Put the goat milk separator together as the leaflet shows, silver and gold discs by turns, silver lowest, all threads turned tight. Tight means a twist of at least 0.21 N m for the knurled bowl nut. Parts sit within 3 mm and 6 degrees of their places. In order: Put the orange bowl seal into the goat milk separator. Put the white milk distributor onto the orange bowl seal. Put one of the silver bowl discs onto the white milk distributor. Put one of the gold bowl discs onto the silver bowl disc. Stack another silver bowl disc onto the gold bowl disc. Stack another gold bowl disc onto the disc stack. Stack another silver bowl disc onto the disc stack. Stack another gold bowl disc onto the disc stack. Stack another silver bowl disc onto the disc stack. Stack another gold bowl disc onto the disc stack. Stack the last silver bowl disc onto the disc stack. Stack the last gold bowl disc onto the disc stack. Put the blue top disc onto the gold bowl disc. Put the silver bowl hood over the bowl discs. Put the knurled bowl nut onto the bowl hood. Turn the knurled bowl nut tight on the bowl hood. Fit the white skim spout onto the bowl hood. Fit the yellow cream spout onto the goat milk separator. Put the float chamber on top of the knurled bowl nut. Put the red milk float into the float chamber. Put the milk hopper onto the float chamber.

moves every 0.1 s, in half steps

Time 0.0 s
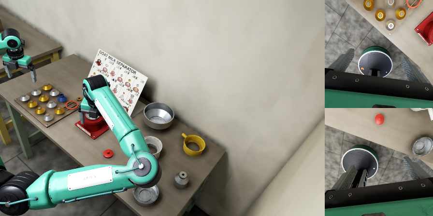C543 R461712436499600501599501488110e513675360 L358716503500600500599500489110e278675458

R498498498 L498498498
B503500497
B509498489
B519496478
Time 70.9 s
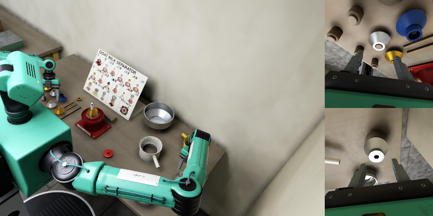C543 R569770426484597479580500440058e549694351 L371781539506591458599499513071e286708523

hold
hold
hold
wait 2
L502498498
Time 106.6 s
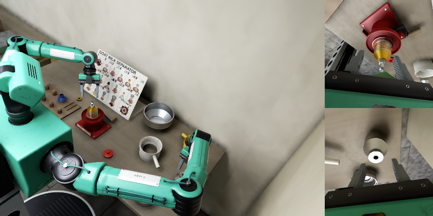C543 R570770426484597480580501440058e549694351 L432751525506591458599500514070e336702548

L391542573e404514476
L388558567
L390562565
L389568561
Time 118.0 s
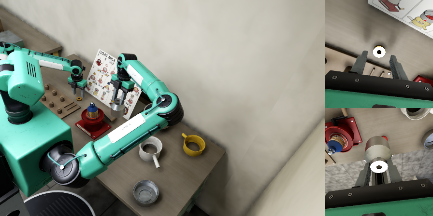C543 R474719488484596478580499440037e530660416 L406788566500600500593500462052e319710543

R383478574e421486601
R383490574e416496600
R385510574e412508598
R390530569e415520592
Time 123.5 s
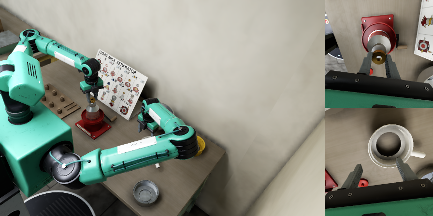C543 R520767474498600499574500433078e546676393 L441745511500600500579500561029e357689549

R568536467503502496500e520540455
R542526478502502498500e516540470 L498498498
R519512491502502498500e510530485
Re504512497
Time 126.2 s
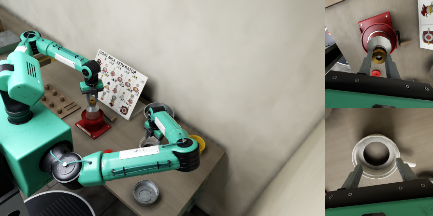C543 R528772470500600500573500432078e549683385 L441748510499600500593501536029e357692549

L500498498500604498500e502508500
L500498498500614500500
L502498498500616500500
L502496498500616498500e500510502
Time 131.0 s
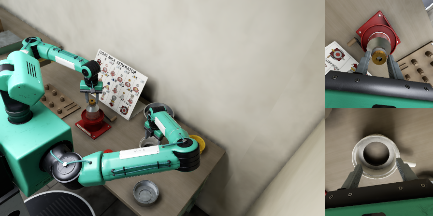C543 R528772470500600500573500432078e549683385 L441748510500600500402500480039e357700550

L500498498500384500500
L498498498500386500500
L498498498500386500500e500492500
L498498498500384500500
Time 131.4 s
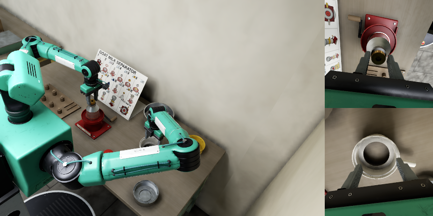C543 R528772470500600500573500432078e549683385 L441748510500600500449500414039e357699550

L498498498500384500500
L498500500500386500500e504490497
L498498500500386500500
L500498498500386500500
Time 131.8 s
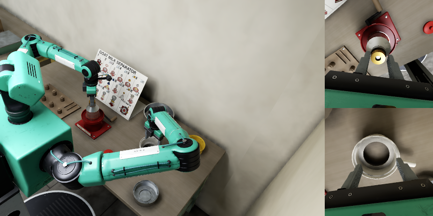C543 R528772470500600500573500432078e549683385 L441748510500600500530500405039e357697550

L500498498500384500500
L498498498500384500500e500492500
L498498500500386500500
L498498498500386500500e502486498
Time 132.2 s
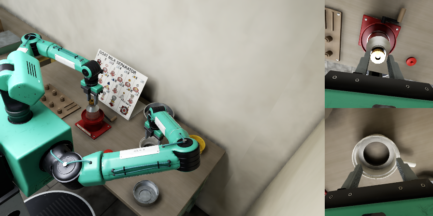C543 R528772470500600500573500432078e549683385 L441748510500600500591500458039e357695549

L498500498500384500500
L498498498500386500500
L498498498500386500500
L498498500500400500500e502488498
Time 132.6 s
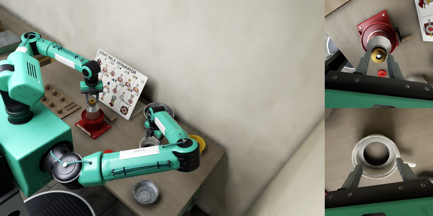C543 R528772470500600500573500432078e549683385 L441748510500600500592501538039e357693549

L498496500502434500500
L498496498502466500500
hold
L498498498500496498500
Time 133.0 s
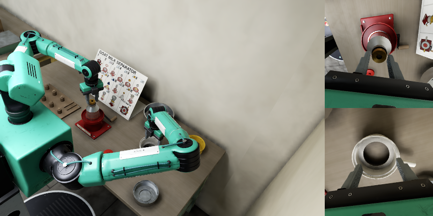C543 R528772470500600500573500432078e549683385 L441748510500600500581500558039e357691549

L498498500500500498486
L498498500500500500500
hold
hold
L500498498500502500500
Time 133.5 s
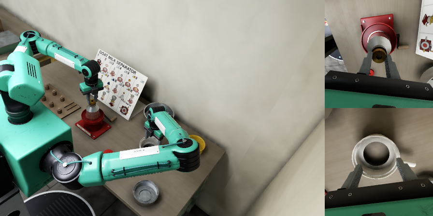C543 R528772470500600500573500432078e549683385 L441748510500600500581500558029e357691549

L500498498500522500495
L500498498500550500500
L500498498500580500500
L500498498500602500500
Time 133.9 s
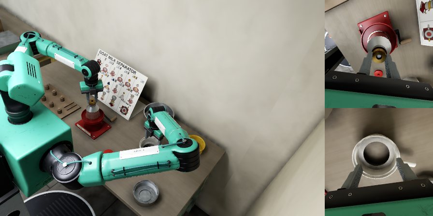C543 R528772470500600500573500432078e549683385 L441748510500600500596500529029e357693549

L500498498500612500500e500508502
L500498498500616500500
L502498498500616500500
L502498498500616500500
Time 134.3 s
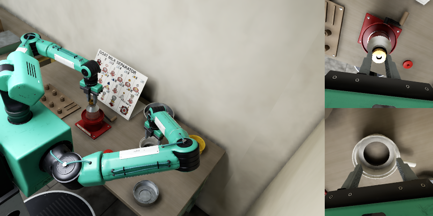C543 R528772470500600500573500432078e549683385 L440748510500600500587500450029e357695549

L504498497500616500500e504508501
L504498497500616500500
L504498497500616500500
L504498497500616498500e504508499
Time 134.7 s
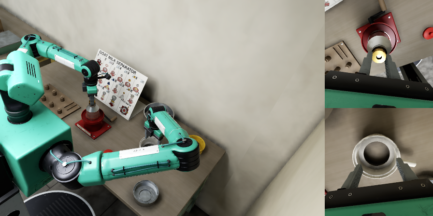C543 R527772470500600500573500432078e549683385 L440748511499600500522500402029e357697550

L503498496498616498500
L505498495498616498500
L505498495498616498500
L505498493498616498500e502508502
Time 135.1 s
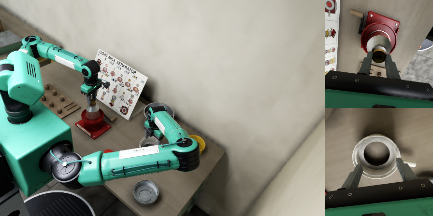C543 R527772471500600500573500432078e549683385 L440748511499600500442500418029e357699550

L503496494500618498500
L503496494500618498500
L503496492498616500500
L503496492498616500500e502508502
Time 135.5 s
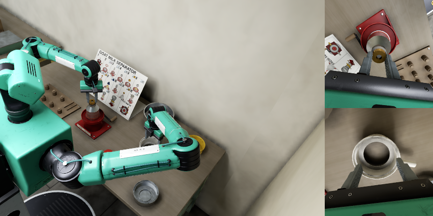C543 R528772471500600500573500432078e549683385 L440748511499600501401499488029e357701550

L503496492498616498500e504506499
L501496492498616498500e502510500
L501496492498618500500e500510502
L501496492498618500500e506506499
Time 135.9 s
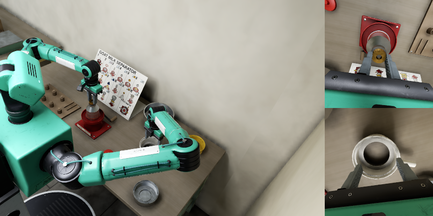C543 R528772470500600500573500432078e549683385 L441748511500600501425499566029e358702550

L499496492498616500500e502508502
L499496494498614500500e504508499
L499496494498600500500
L499496494498582500500
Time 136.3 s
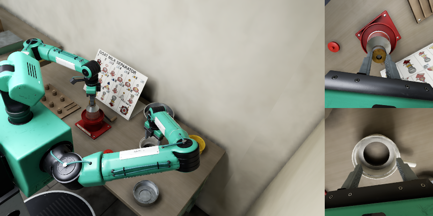C543 R528772470500600500573500432078e549684385 L441748511500600501493499600029e358703550

L499496494498550500500
L499496494498522500500
hold
hold
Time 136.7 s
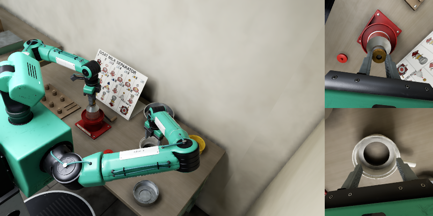C543 R528772470500600500573500432078e549684385 L441748511499600501516499599029e358704550

L498498498500500500500
hold
hold
hold
L500498498500500500510
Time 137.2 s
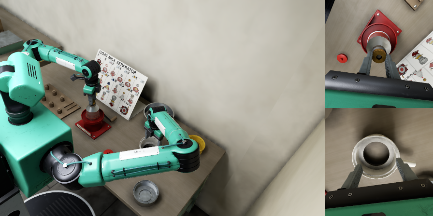C543 R528772470500600500573500432078e549684385 L441748511500600501517499599029e358704550

hold
hold
L498498498500470500500
L497496496500426498500
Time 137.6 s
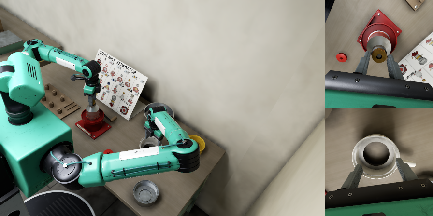C543 R528772470500600500573500432078e549684385 L441748511499600501509500600039e358704550

L497496496500396498500
L498498498500388500500e500494500
L498498500500386500500
L498498498500384500500e498492500
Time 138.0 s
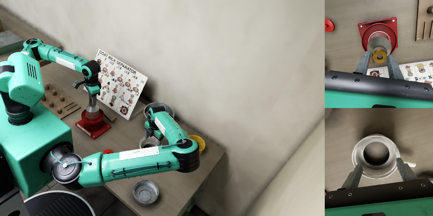C543 R528772470500600500573500432078e549684385 L441748510500600500436500577039e358703550

L498498498500384500500
L498498498500386500500e498490500
L500498498500386500500
L498498498500386500500
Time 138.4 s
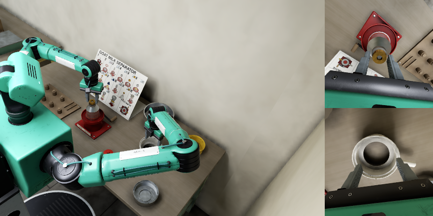C543 R528772470500600500573500432078e549684385 L441748510500600500400500504039e357701550

L498500498500384500500e498494500
L498500500500384500500
L500498498500386500500
L500498498500386500500e500492500
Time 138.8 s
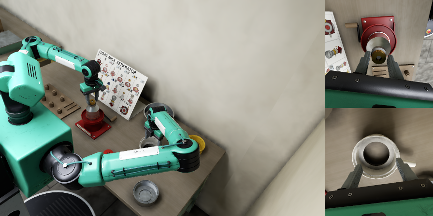C543 R528772470500600500573500432078e549684385 L441748510500600500430500429039e357699550

L498498498500384500500
L498498500500384500500
L498498498500386500500e504488497
L498498498500386500500
